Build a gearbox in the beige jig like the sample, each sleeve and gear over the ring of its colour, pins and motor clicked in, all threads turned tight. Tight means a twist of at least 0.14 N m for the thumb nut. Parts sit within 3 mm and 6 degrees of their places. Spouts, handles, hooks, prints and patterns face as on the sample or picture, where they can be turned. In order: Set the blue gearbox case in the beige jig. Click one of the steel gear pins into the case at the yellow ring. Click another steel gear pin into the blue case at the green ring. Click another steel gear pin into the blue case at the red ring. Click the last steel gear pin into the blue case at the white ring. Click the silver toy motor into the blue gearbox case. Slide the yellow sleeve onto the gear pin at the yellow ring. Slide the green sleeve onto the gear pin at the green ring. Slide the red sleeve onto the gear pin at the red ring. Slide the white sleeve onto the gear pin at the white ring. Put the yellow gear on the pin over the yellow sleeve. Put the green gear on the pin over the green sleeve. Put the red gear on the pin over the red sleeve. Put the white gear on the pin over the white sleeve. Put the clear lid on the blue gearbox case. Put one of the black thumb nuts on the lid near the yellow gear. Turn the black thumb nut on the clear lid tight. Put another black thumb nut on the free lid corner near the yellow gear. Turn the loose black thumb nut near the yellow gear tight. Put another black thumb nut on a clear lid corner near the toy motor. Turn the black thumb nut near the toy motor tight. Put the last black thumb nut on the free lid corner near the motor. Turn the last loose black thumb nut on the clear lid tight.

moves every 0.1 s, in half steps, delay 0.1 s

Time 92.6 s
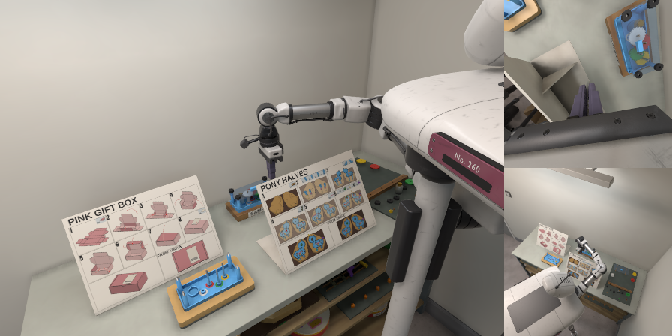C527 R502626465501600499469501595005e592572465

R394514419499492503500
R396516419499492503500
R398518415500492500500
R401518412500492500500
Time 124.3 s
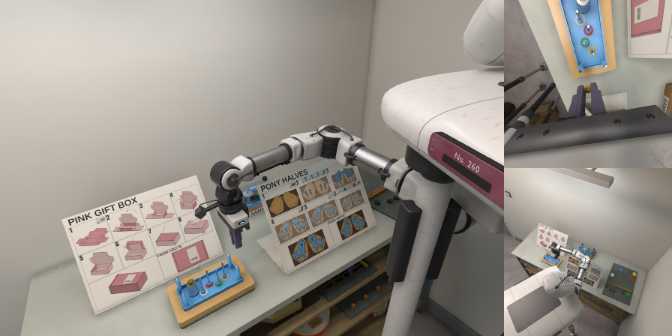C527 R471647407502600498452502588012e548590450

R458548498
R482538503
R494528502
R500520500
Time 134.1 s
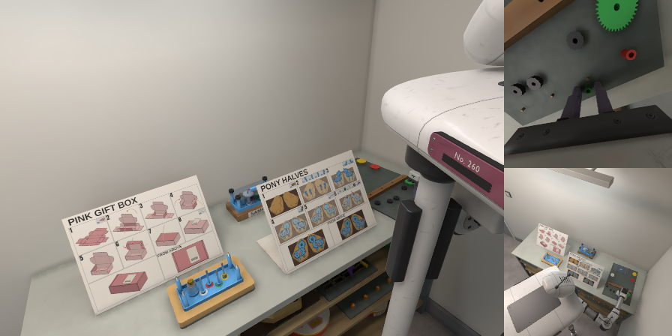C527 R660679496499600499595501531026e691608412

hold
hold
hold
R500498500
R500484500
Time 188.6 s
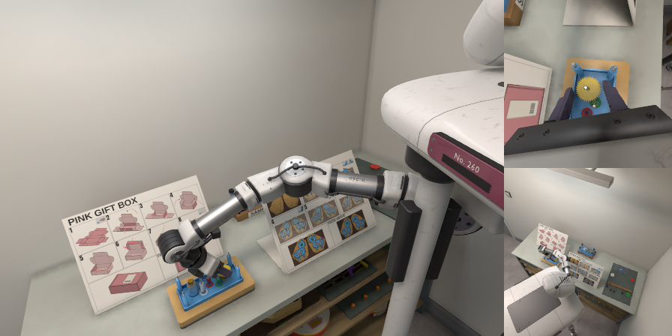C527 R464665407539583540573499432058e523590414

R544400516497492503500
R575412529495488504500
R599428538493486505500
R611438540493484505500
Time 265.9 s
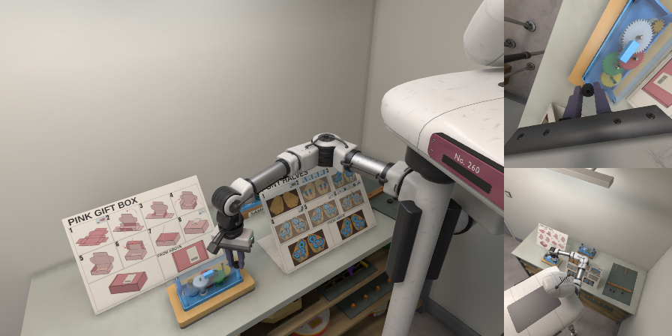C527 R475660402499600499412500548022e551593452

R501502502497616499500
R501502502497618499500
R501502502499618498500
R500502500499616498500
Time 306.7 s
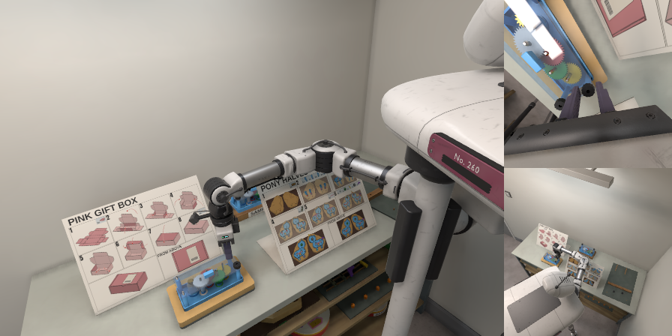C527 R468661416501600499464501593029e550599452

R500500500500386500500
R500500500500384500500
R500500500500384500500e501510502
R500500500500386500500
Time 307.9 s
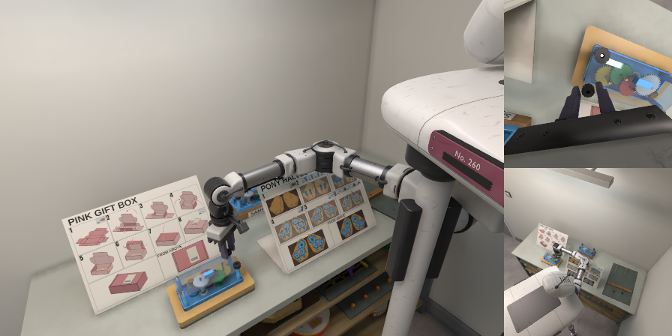C527 R468660416500600499470499405029e551600452

R500500500499392498500
R501500502499430498500
R500500500500472500500
hold
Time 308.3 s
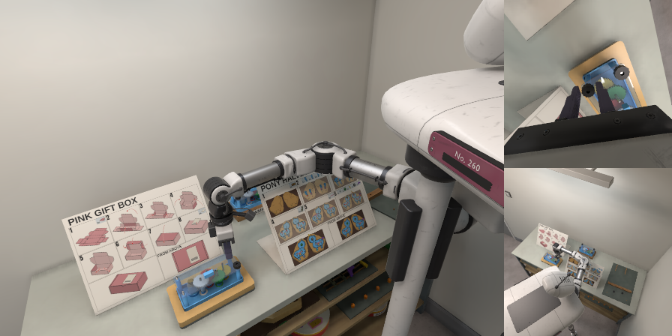C527 R468661416501600499521499402029e550601452

hold
R500500500500502500471
hold
hold
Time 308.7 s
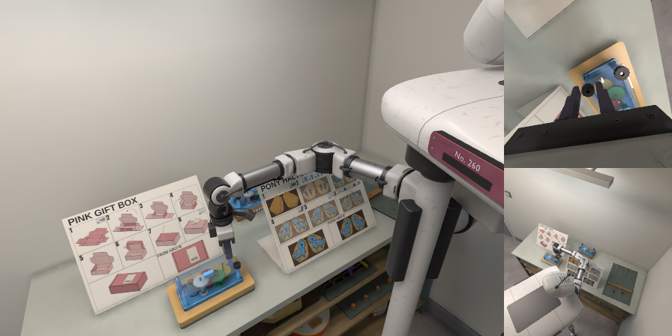C527 R468660416501600499520499402029e550600452

hold
hold
hold
R500500500500508500500
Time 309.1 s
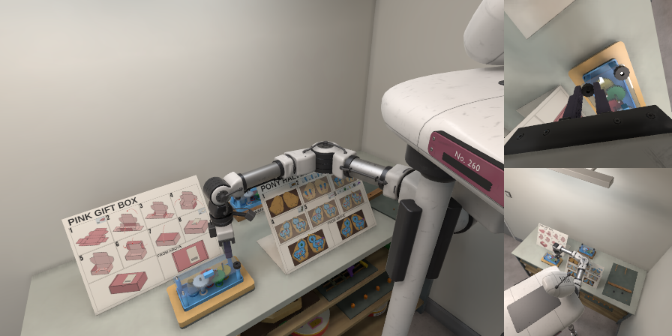C527 R468660416501600499520499402022e550600452

R500500500500546500500
R500500500500586500500
R500500500500610500500
R500500500500614500500
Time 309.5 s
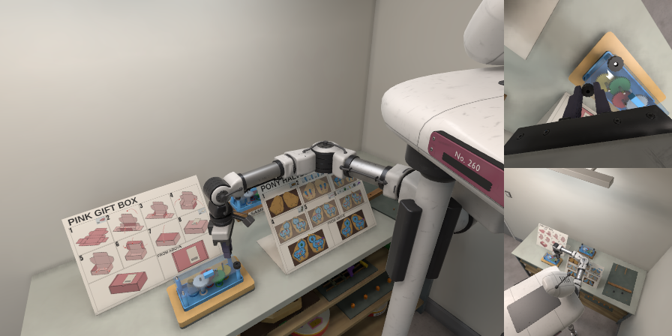C527 R468660416501600499470499405022e550600452

R500500500500614500500
R500500500500614500500
R500500500500616500500e497506499
R500500500500616500500
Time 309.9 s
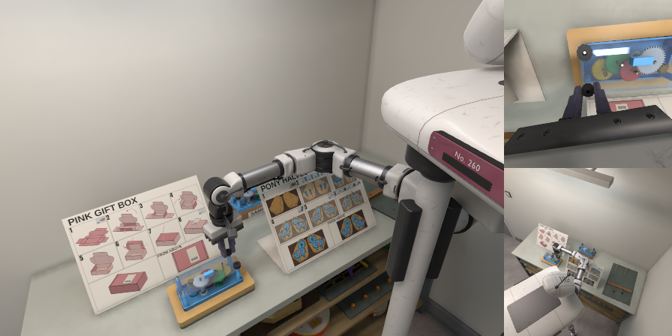C527 R468660416501600499410500457022e550600452

R500500500500616500500
R500500500500614500500
R500500500500614500500
R500500500500616500500
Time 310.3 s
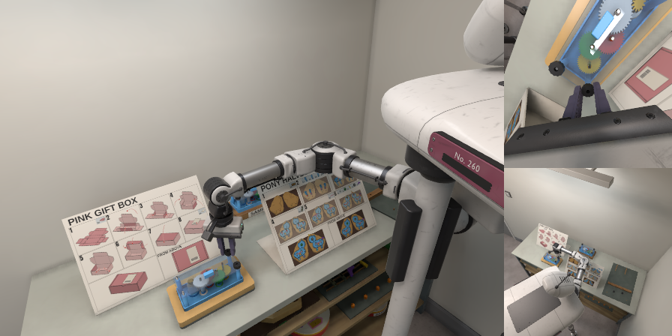C527 R468660416501600499407501537022e550600452

R500502500500616500500
R500502500500616500500
R500502500500614500500
R500502500500614500500
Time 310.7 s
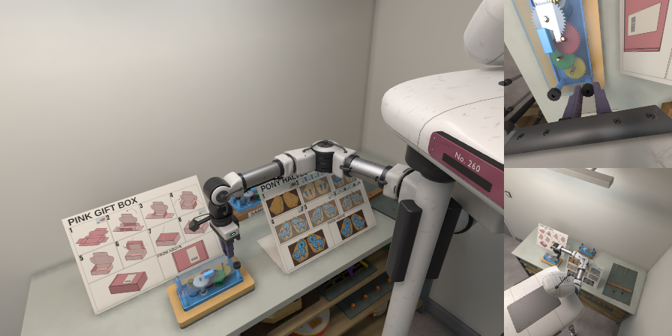C527 R468661416501600499465502594022e550599452

R500502500500616500500
R500502500500616500500
R500502500500614500500e497504499
R500502500500614500500
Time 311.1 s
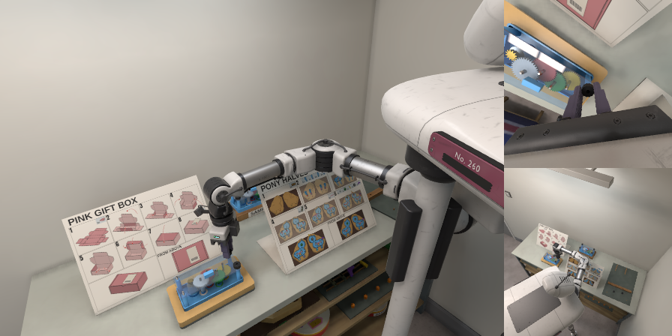C527 R468661416501600499544501590022e550599452

R500502500500616500500
R500502500500616500500
R500502500500614500500
R500502500500614500500
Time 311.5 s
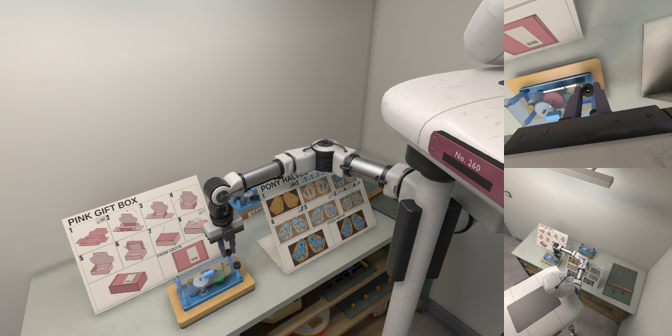C527 R468661416501600499596500528022e550599452

R500502500500616500500
R500502500500616500500
R500502500500616500500
R500502500500608500500
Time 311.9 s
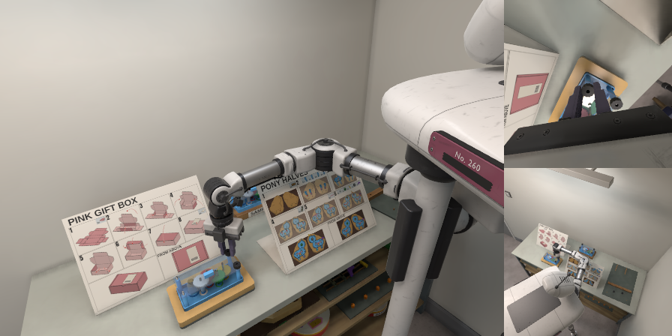C527 R468661416501600499586499448022e550598452

R500502500500568500500
R500502500500526500500
hold
hold
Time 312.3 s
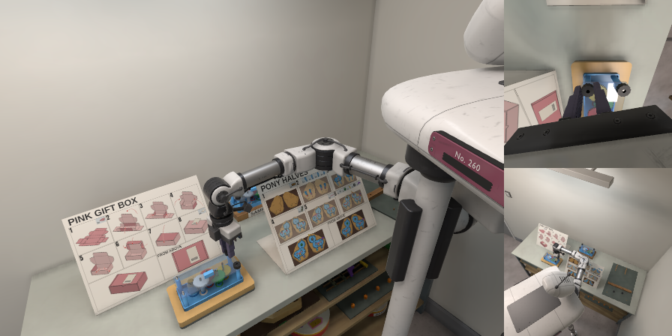C527 R468661416501600499566499425022e550597452

R500502500500500500510
R500502500500500500508
hold
hold
hold
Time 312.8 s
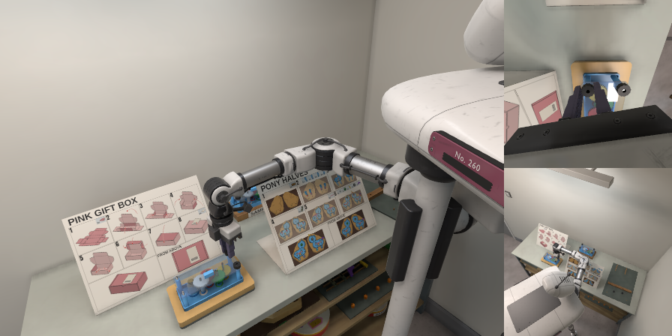C527 R468661416501600499566499425030e550597452

hold
R500498500500492500500
R500498500500454500500e497508499
R500500500500412500500
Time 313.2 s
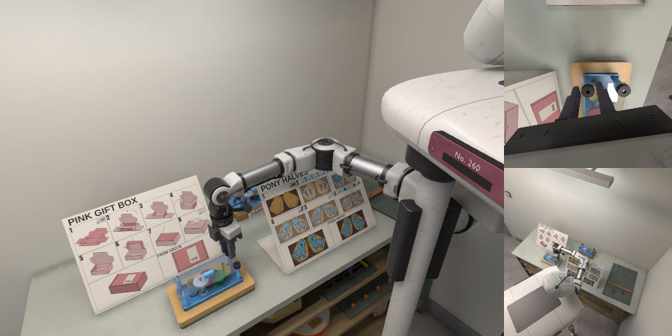C527 R468661416501600499570499428030e550598452

R500502500500390500500
R500500500500386500500
R500500500500386500500
R500500500500386500500
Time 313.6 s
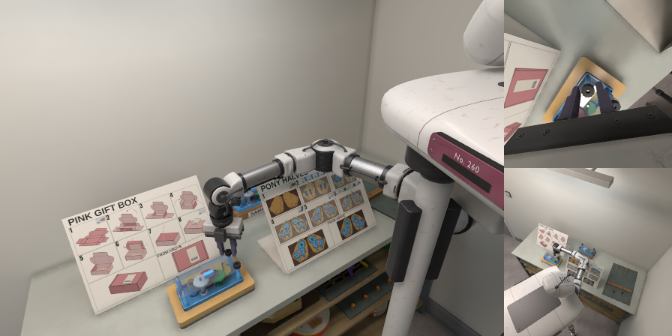C527 R468661416501600499600499497030e550599452

R500500500500384500500
R500500500500384500500
R500500500500386500500
R500500500500386500500e497508499
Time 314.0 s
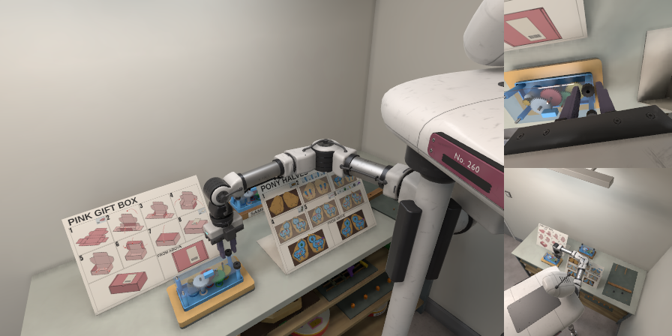C527 R468661416501600499570500572030e550599452

R500500500500386500500
R500500500500384500500
R500500500500384500500
R500500500500386500500
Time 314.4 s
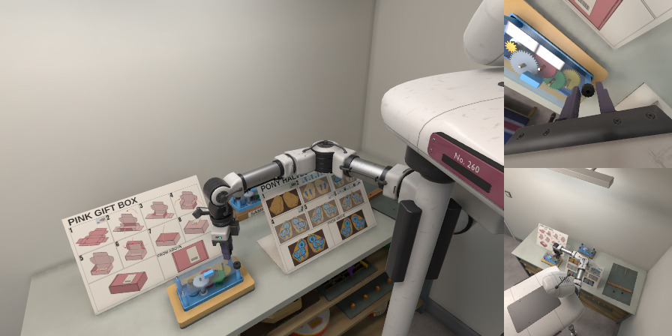C527 R468661416501600499495501600030e550600452

R500500500500386500500
R500500500500386500500
R500500500500386500500
R500500500500384500500
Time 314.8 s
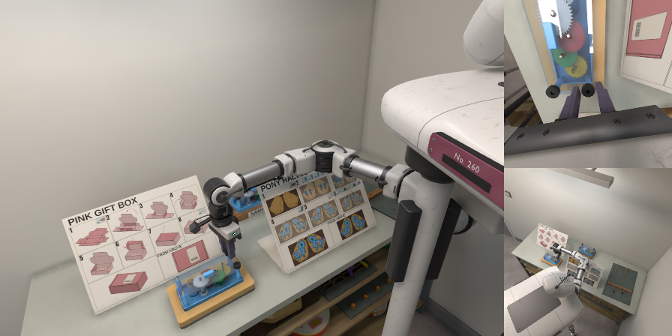C527 R468661416501600499424501565030e550599452

R500500500500384500500e501510502
R500500500500386500500
R500500500500386500500
R500500500500386500500
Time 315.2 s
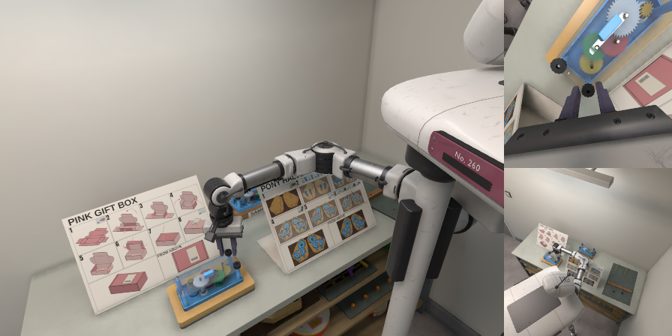C527 R468661416501600499401501488030e551600452

R500500500499384498500
R500500500499384498500
R500500500500386500500
R500500500500386500500
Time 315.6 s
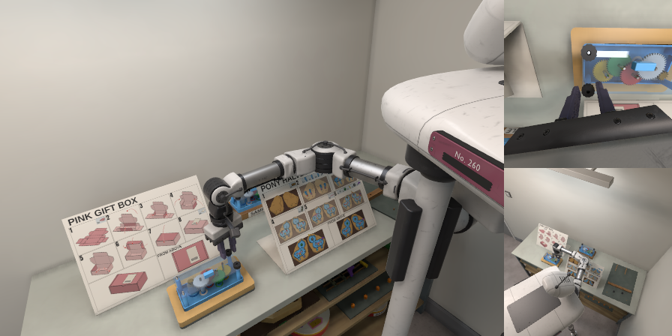C527 R468661416501600499442500419030e550600452

R500500500500386500500
R500500500500392500500e498508501
R500500500500430500500
hold
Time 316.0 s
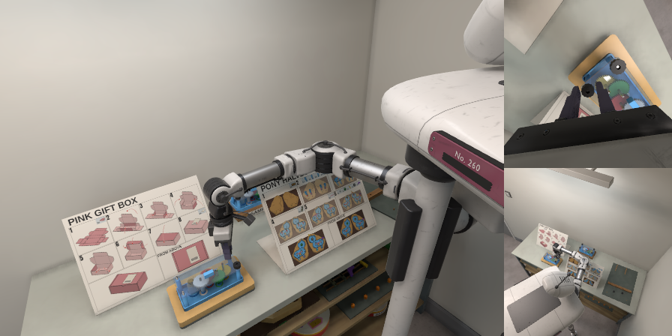C527 R468661416501600499515499401030e550601452

R500500500500496500500
hold
R500500500500500500471
hold
R500500500
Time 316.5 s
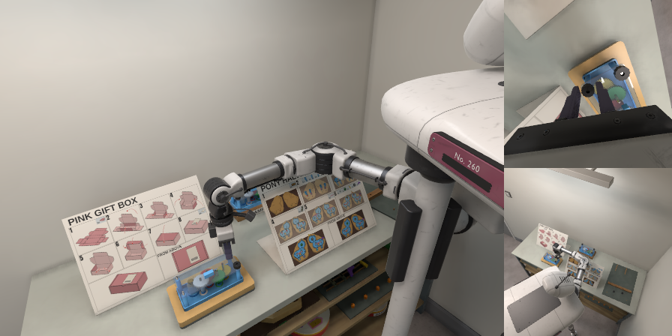C527 R468661416501600499520499402030e550601452

hold
hold
hold
R500500500500508500500
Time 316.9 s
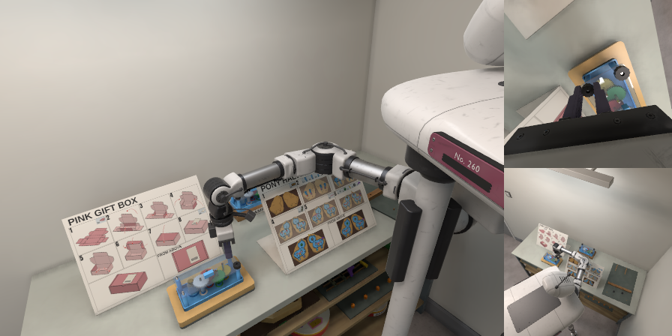C527 R468661416501600499520499402022e550601452

R500500500500546500500
R500500500500588500500
R500500500500610500500
R500500500500614500500
